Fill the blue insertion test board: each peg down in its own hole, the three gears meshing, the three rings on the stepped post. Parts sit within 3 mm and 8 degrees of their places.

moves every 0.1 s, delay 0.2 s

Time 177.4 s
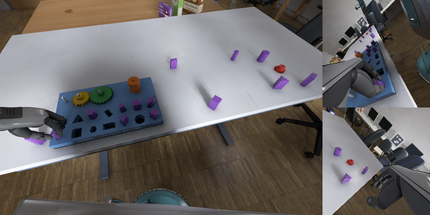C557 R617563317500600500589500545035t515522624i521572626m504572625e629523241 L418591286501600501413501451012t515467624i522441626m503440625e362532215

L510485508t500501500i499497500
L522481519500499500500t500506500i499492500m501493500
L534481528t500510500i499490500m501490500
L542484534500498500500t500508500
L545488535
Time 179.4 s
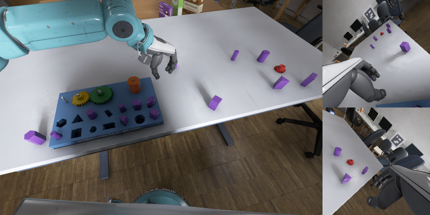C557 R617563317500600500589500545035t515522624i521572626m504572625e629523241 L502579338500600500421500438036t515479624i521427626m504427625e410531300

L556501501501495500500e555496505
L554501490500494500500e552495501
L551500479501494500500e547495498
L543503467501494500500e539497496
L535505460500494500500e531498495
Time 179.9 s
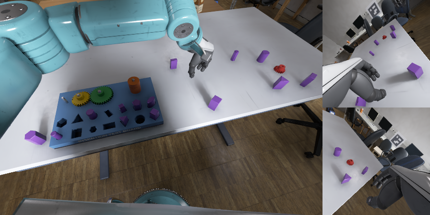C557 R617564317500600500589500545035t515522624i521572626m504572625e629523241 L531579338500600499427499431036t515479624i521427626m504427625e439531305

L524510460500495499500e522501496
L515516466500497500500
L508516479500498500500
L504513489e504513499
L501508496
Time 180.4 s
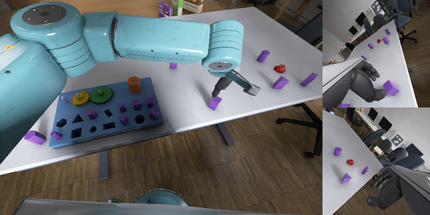C557 R617563317500600500589500545035t515522624i521572626m504572625e629523241 L545584319500600500433500425036t515479624i521427626m504427625e454530303

hold
hold
hold
L499506501
L499512502t500497500i500503500m500502500e499513500
L500515501t500495500i500506500m500505500e499518499
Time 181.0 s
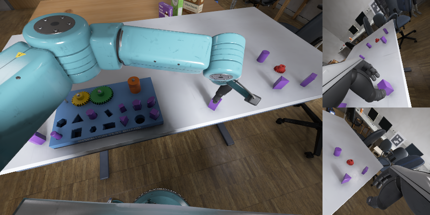C557 R617563317500600500589500545035t515522624i521572626m504572625e629523241 L546587318500600500434500425036t515479624i521427626m504427625e456534303

L500514500e500517499
L500508500t500496500i500506500m500505500e500513499
L500504500t500497500i500505500m500505500e500510499
Lt500501500i500501500m499500500e500505499
Lt501493498i500505498m500501499
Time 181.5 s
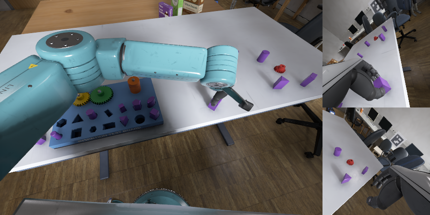C557 R617563317500600500589500545035t515522624i521572626m504572625e629523241 L546592318500600500434500425026t515474624i521433626m504432625e455541302

Lt501485496i500509497m500503498
Lt502481494i499512496m500505498
hold
L498493500500501500500t502482495i499513496m500505498
L495482501
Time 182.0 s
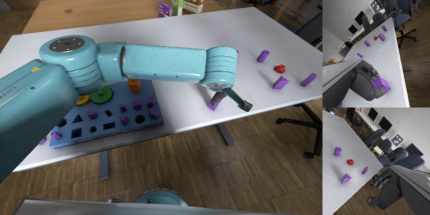C557 R617564317500600500589500545035t515522624i521572626m504572625e629523241 L546593318500600500434500425023t515473624i521435625m504434624e455543302

L485471501500503500500
L471466500500505500500
L457468499500507500500
L448475497500509500500e445487504
L444484495500510501500e440491500
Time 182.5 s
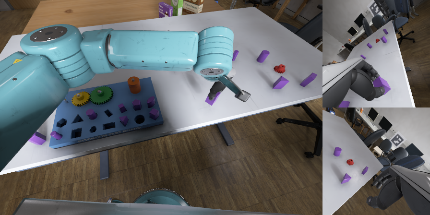C557 R617564317500600500589500545035t515522624i521572626m504572625e629523241 L539583318500600500431500428023t515472624i521435625m504434624e448538304

L442491493499510501500e439497494
L441497491499509501500e438501489
L441499489499509500500e438502483
L441500487499509501500
L442500486499509501500
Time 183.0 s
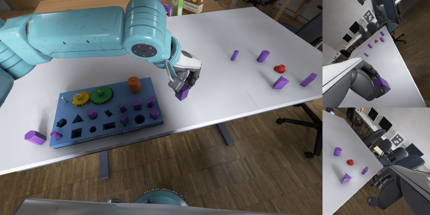C557 R617564317500600500589500545035t515522624i521572626m504572625e629523241 L513575316500600500421500439023t515472624i521435625m504434624e418535303

L442501484499509501500
L443501483499509500500
L443501482499508500500
L443501481499508501500
L444502480499508501500
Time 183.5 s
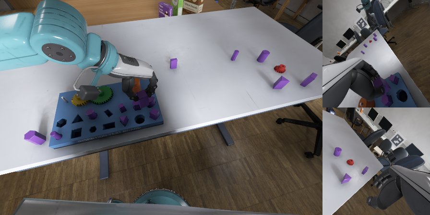C557 R617563317500600500589500545035t515522624i521572626m504572625e629523240 L480575308500600500411500454023t515472624i521435625m504434624e387536287

L444504480499507501500t501483495m501505499
L445507479499507500500
L445509478499507500500
L450512479499507500500
L457514482499506501500
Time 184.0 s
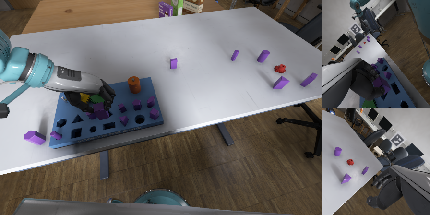C557 R617563317500600500589500545035t515522624i521572626m504572625e629523241 L451576298500600500406500466023t515472624i521435625m504434625e366535257

L469515487499504501500
L481514492
L491510496500501500500
hold
L499501500500500501500
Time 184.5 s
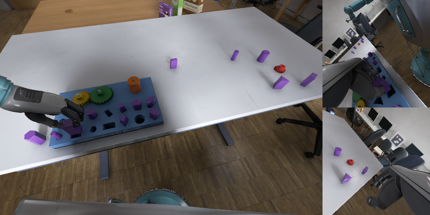C557 R617563317500600500589500545035t515522624i521572626m504572625e629523241 L432583290500600500403499474023t515472624i521435625m505434625e361531234

hold
hold
hold
L500501500500499499500
L500503500
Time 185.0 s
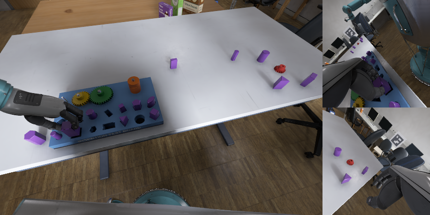C557 R617563317500600500589500545035t515522624i521572626m504572625e629523241 L431584290499600500403499474023t515472624i521435625m505434625e361531233

L500504500500499499500
L500505500
L500506500
L500506500
L500507500
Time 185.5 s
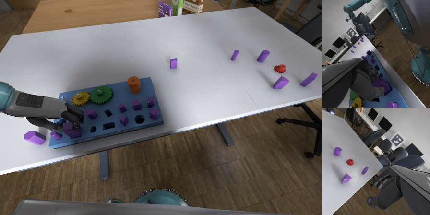C557 R617563317500600500589500545035t515522624i521572626m504572625e629523241 L431586290500600500404500473023t515472624i521435625m505434625e361531232

L500508500
L500506500
L500505500
L500506500
L500505500
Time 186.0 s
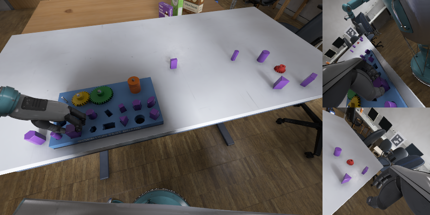C557 R617563317500600500589500545035t515522624i521572626m504572625e629523241 L431589289500600500404500473023t515473624i521435625m505434625e361531233

hold
L500501500
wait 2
Lt501488497i500508498m500504499
L500500500t500497500i500502500m500501500
L500499500t500501500i500499500m500499500
Lt500501500i500499500m500498500
L500498500t500501500i500498500m500498500
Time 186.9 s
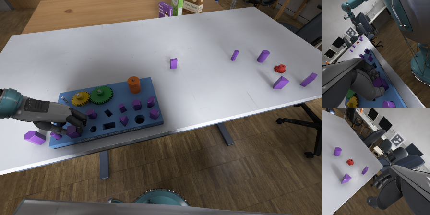C557 R617563317500600500589500545035t515522624i521572626m504572625e629523241 L431591290500600500404500473023t515473624i521435625m505434625e361532233

L501497501t500502500i500498500m500497500
L504491504500498500500t500503500i500497500m500497500
L508484508500495500500t500500499i500500499m500500499
L518478519500490500500i500501500m500501500
L527476529500485500500t500498500i500501500
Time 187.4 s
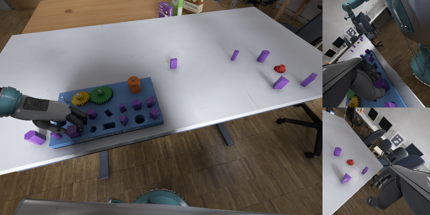C557 R617563317500600500589500545035t515522624i521572626m504572625e629523241 L431589290500600500404500472031t515477624i521432625m505430625e361532234

L533480535500482500500i500498500m500500501e508508548
L535486536500481500500t500500501i500498500m500499500e514505553
L535491537501481499500e519504553
L535496537501480499500t500499500i500502500m500503500e524504552
L535498537500480500500t501498500i500501500m500501500
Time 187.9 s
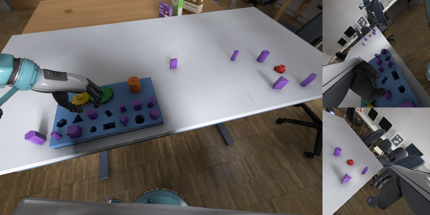C557 R617564317500600500589500545035t515522624i521572626m504572625e629523241 L445579305500600499414500448030t515476624i521431625m505431625e364535254

L535499537500480500500t501492498i500505499m500502499
L535500537501481500500t500499500i500501500m499500500
L535501537501481500500t500495499i500504499m500502500
L535501536501480500500t500502501i500500501m500501501
L535501536501480500500t500498500i500501500m500501500
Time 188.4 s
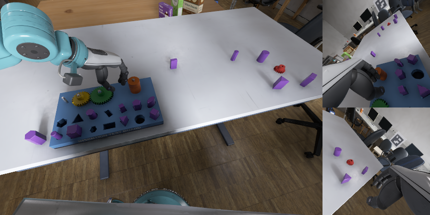C557 R617564317500600500589500545035t515522624i521572626m504572625e629523241 L464577324500600499437500422023t515471623i521434625m504432625e380537280

L535501537501480500500t501491498i500506499m500503499e548497532
L535501537500481500500t500499500i500501500m500501500
L535501537500481500500t500503501i500498500
L535502537501481501500i500496501
L535503537501480501500
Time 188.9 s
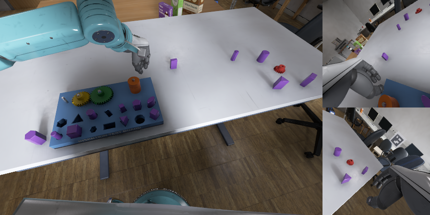C557 R617564317500600500589500545035t515522624i521572626m504572625e629523241 L480577341501600500465500406015t516467623i521438624m504435625e404537298

L534505537501480500500
L534509537501481500500
L533512537501482500500
L529515532500484500500
L523517526501486500500
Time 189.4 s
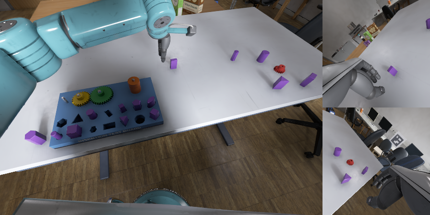C557 R617564317500600500589500545035t515522624i521572626m504572625e629523241 L501579362501600500503500400022t515472624i521434625m504434625e435537305

L514516516501491501500
L506513508501496501500
L501508503
hold
hold
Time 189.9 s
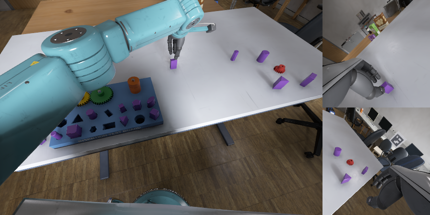C557 R617564317500600500589500545035t515522624i521572626m504572625e629523241 L511586373500600500523500403022t515472624i521434625m504434625e461538301

hold
hold
L500506500500499500500
L501512499t500497500i500503500m500503500
L501515499t500495500i500505500m500505500
L500514500t500495500i500505500m500505500
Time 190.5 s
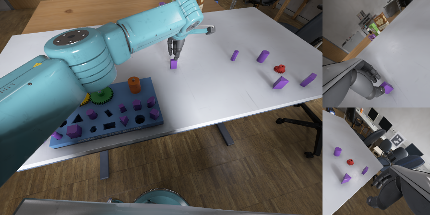C557 R617564317500600500589500545035t515522624i521572626m504572625e629523241 L511587373500600500524500403022t515472624i521434625m504434625e462539300

L499510500t500495500i500506500m500505500
L500505500t500496500i500506500m500505500
Lt500498499i500502499m500501499
L500501500t501490496i500506497m500502498
Lt501483494i499509496m500504498
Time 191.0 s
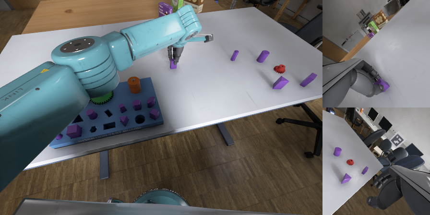C557 R617564317500600500589500545035t515522624i521572626m504572625e629523241 L511593373500600500524500403011t516467625i521441626m504441626e462542300

Lt502481494i499511496m500505498
Li499512496m500506498
L499494499
L498484498500501500500e490489505
L494472493500503500500
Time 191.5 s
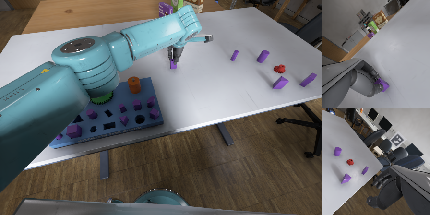C557 R617564317500600500589500545035t515522624i521572626m504572625e629523241 L511593373500600500524500403009t516464624i521441625m504441625e462542300

L487463485500507500500
L479461477500510500500
L472465470499513500500
L469472466499516500500
L466478463499518500500e439493497
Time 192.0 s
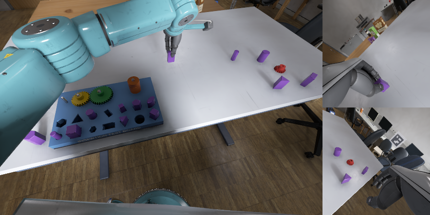C557 R617563317500600500589500545035t515522624i521572626m504572625e629523241 L506579367500600501515501401009t516464624i521441625m504441625e447535304

L465485461499519500500e439495491
L464491459499519500500
L464496459499519500500
L463499459499519500500
L463501459499519500500
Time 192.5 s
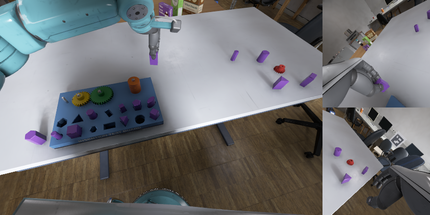C557 R617564317500600500589500545035t515522624i521572626m504572625e629523241 L491569350500600501487501401009t516464624i521441625m504441625e415533302

L463502459499519500500
L464505459499519500500
L464509460499519501500
L465514461499519501500e458502456
L467519463499518500500
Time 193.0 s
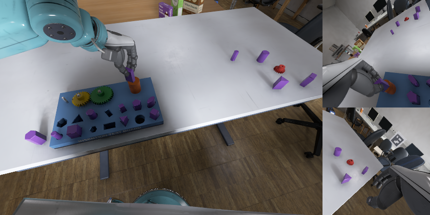C557 R617564317500600500589500545035t515522624i521572626m504572625e629523241 L470570327501600501452501412009t516464624i521441625m504441625e388536287

L471524468499515500500t501483493
L478526476499511500500
L487524485499507500500
L494518493499504500500
L497511497
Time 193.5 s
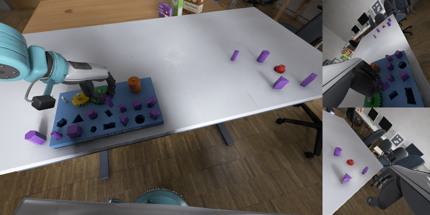C557 R617564317500600500589500545035t515522624i521572626m504572625e629523241 L455578311500600501431501428009t515464624i521441625m504441625e370538265

hold
L500501500
hold
hold
hold
L499501500501501499500
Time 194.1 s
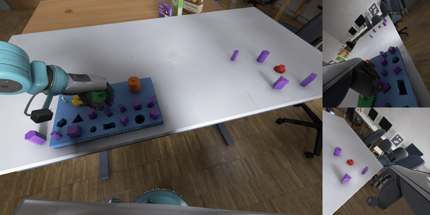C557 R617564317500600500589500545035t515522624i521572626m504572625e629523241 L452585308500600500427500432009t515464624i521441625m504441625e368539262

L498502501502501498500
L498503500
L500503500
L501504500
L500505500
L500506500
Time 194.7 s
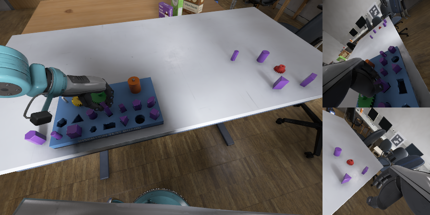C557 R617564317500600500589500545035t515522624i521572626m504572625e629523241 L452586308502600501426502432009t515464624i521441625m504441625e367539260

L500506500
L500506500500501500500
L500506500
L500506500
L500506500
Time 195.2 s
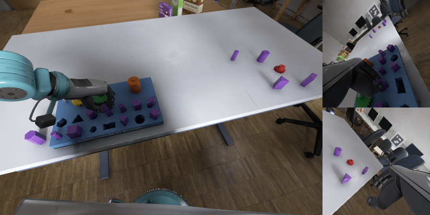C557 R617564317500600500589500545035t515522624i521572626m504572625e629523241 L452589308502600501426502433009t515464624i521441625m504441625e367540260

L500505500
L500503500
hold
hold
R509500510500498500500t500495500i500505500m500504500 Lt500492498i500506498m500503499
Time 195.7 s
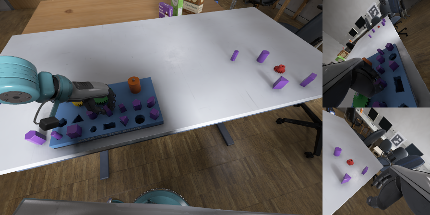C557 R617564317500600500589500545035t515522624i521572626m504572625e629523241 L452591308502600502426503433009t515464624i521441625m504441625e367541260

R519500520500496500500 L500501500t500499500i500499500m500500501
R530500532500494500500 L500500501t500501500m500499500
R537501539500492500500e494494515 Lt500501500i500498500m500498500
R540505542500491499500e493494519 L500499500t500502500i500498500m500498500
R540511542501491499500e491496523 L499497500t500502500i500497500m500497500
